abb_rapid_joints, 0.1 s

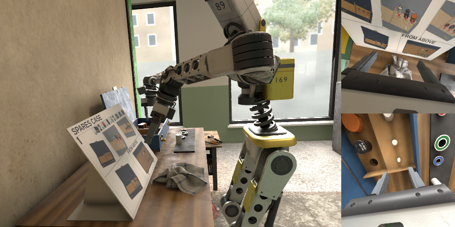R joints 92 46 -101 87 -88 80 -47, 501 -254 123, 1 0 -100, -100 5 -1, 54. L joints 116 70 -121 127 72 -65 57, 431 276 181, 42 -2 -91, -5 -100 0, 110. Torso joints 444. Base. Camera 310 1045 403, 7 -98 -19, -100 -5 -6
T_ROB_R: MoveAbsJ [91.7,46.1,-101.2,86.8,-88.5,79.9,-46.7], vmax, fine, tool0;
T_ROB_R: g_MoveTo 53.9;
T_ROB_L: MoveAbsJ [115.8,70.5,-120.7,126.7,71.8,-65.1,57.1], vmax, fine, tool0;
T_ROB_L: g_MoveTo 110.0;
Set_torso [444.1];
Set_base [0.0,0.0,0.0];

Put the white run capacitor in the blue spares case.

T_ROB_R: MoveAbsJ [92.7,46.5,-101.7,98.0,-89.5,79.8,-35.9], vmax, fine, tool0;
T_ROB_L: MoveAbsJ [115.9,70.5,-120.6,126.8,71.9,-65.2,57.1], vmax, fine, tool0;
Set_torso [443.1];
